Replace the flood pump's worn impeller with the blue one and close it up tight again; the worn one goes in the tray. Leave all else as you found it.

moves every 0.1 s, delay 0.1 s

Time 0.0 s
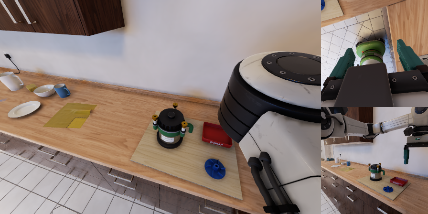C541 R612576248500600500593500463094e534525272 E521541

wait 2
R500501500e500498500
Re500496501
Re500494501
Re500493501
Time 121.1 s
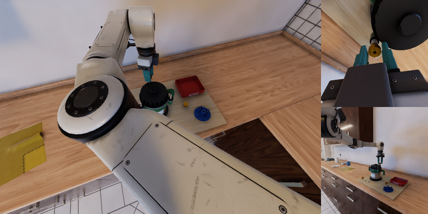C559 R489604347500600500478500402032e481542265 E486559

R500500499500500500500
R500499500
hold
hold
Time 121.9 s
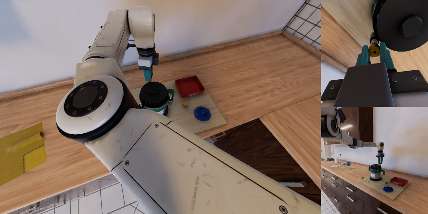C559 R489605347500600500492500400024e481542265 E486559

R500499500500439500500
R500499500500438500500e501502501
R500499500500439500500
R500499500500439500500
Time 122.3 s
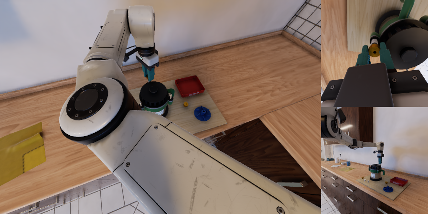C559 R489604347500600500563500422024e481543265 E486559

R500499500500439500500e500502498
R500499500500439500500
R500499500500439500500
R500499500500439500500e500502498
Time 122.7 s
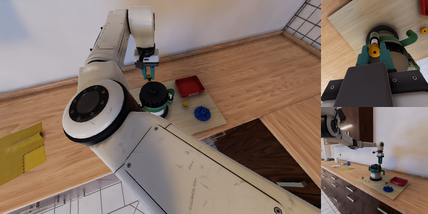C559 R489604347500600500599500512024e481545265 E486559

R500499500500439500500
R500499500500439500500
R500499500500439500500
R500497500500439500500e500502498
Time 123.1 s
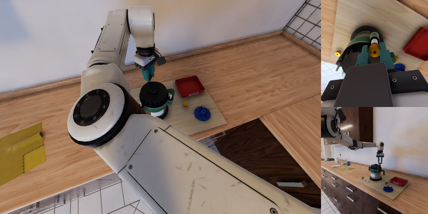C559 R489604347500600500553500585024e482547265 E486559

R500496500500438500500
R500496500500438500500
R500496500500439500500e501503500
R501497499500439500500e501503501
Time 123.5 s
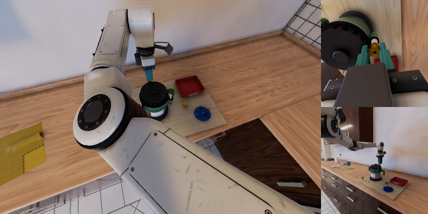C559 R489604347500600500467500594024e482549265 E486559

R501500499500443500500
R501500500500464500500
hold
R500500499500498500500
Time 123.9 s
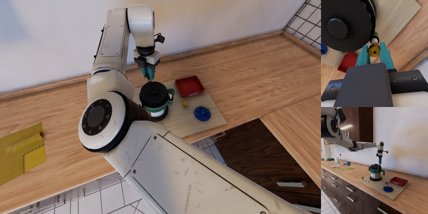C559 R489603347500600500411500546024e483551265 E486559

R500500499
hold
R501496500
R500490500
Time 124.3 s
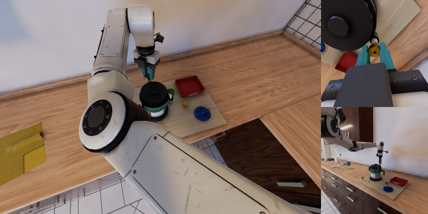C559 R489603347500600500410500545024e483551265 E486559

R496489496500508500500
R489494491500523500500e492493491
R481498485500538500500e488493485
R476499480500549500500e486496480
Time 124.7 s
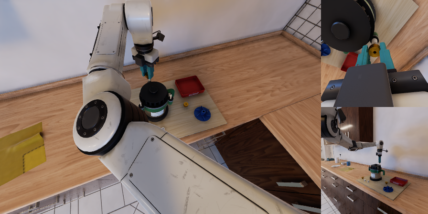C559 R488600346500600500415500552024e481549263 E486559

R473502477500555500500e484493476
R471507476500557500500e485494476
R469515475500557500500e487499475
R468527474500556500500
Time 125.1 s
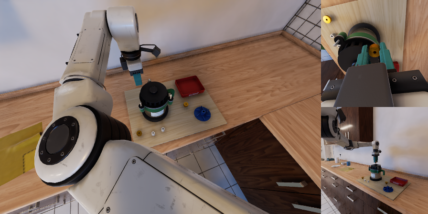C559 R475602337500600500481500598024e475546254 E486559

R467535472500554500500
R466543472500553501500
R466547472500551501500e497517479
R467550472500549500500e499517483
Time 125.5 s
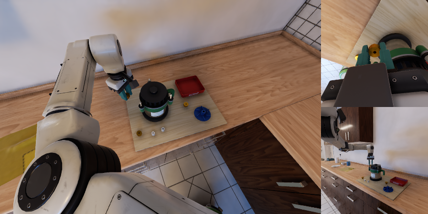C559 R461616325500600500557500582024e471552243 E486559

R469551474500546500500e502518487
R477550481500534501500e506520495
R487545489500520501500e508519502
R495533495500509500500
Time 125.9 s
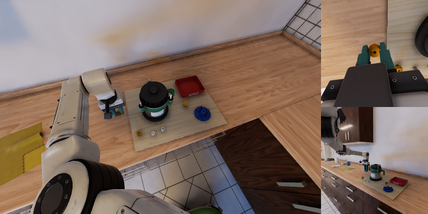C559 R449638315500600500594500533024e472560238 E486559

R499521499
R500509501
R501503500
hold
